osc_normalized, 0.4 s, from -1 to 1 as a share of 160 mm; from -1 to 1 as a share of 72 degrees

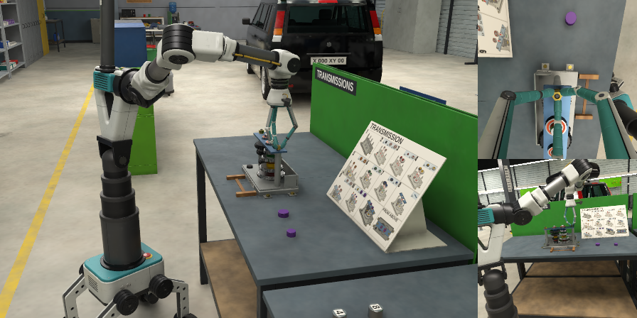R 306 -627 177, 0 0 -100, -53 85 0, 11, tips 0 -12 198, 10 6 198, -10 7 198. Base. Camera -876 -1723 665, 64 70 -32, 74 -67 0

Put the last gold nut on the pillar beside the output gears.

[0.000, -0.007, -0.001, -0.003, 0.000, -0.622, 0.91, 0.000, 0.000, 0.000, 0.000, 0.000, 0.000, 0.000, 0.000, 0.000, 0.000, 0.000, 0.000]
